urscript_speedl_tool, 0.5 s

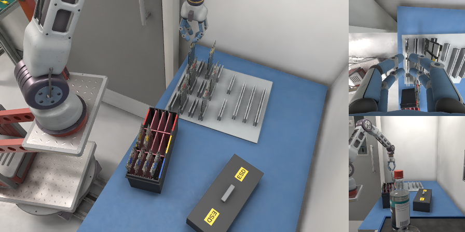R 71 721 842, 0 100 0, 93 0 -37, 10, tips 18 -13 147, 18 13 147, -18 12 147, -18 -13 147. Base. Camera 916, 0 84 54, 100 0 0

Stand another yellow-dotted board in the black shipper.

speedl(in_tool([0.002, 0.000, 0.009, 0.00, 0.00, 0.00]), a=5)
rq_move(236)
set_thumb([0.000, 0.000, 0.000])
set_index([0.000, 0.000, 0.000])
set_middle([0.000, 0.000, 0.000])
set_ring([0.000, 0.000, 0.000])
set_base([0.000, 0.000, 0.000])
